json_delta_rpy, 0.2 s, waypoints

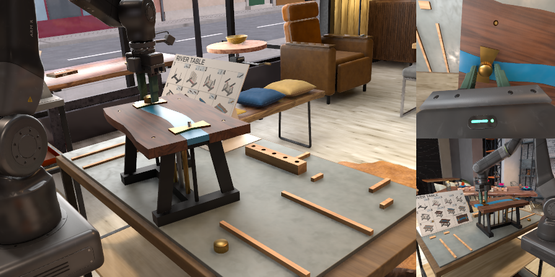R 472 166 247, 0 0 -100, 13 -99 0, 37. Base. Camera -71 -845 532, 55 76 -35, 79 -61 -8

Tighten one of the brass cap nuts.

{"arm": {"position": {"x": 0.1, "y": 0.0, "z": 0.0}, "rotation": {"roll": -0.1, "pitch": 0.1, "yaw": 10.0}, "grip": 0.00}, "base": {"forward": 0.0, "left": 0.6, "turn_left": 0.0}}
